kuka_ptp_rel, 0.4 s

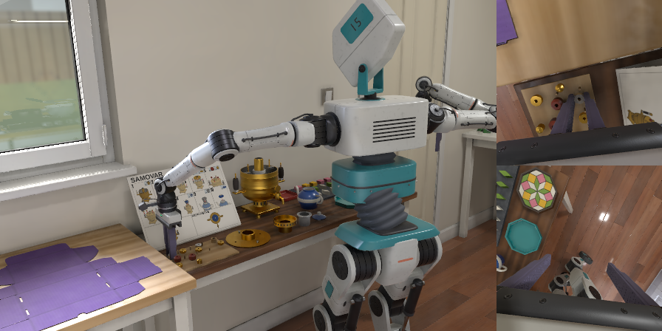R joints 138 100 -104 143 -67 115 -73, 220 -360 299, 0 0 -100, -85 -53 0, 128. L joints 86 94 -123 66 107 -57 -112, 245 707 22, 0 0 -100, 98 19 0, 22. Torso joints 356. Base. Camera -1276 957 730, 91 -33 -25, -35 -93 -4

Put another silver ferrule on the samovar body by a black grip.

R: PTP_REL {A1 -0.01, A2 0.06, A3 -0.01, A4 -0.02, A5 -0.04, A6 0.02, A7 -0.07}
L: PTP_REL {A1 1.99, A2 3.63, A3 6.49, A4 6.15, A5 -7.05, A6 -6.08, A7 4.41}
L: GRIP(0.0)
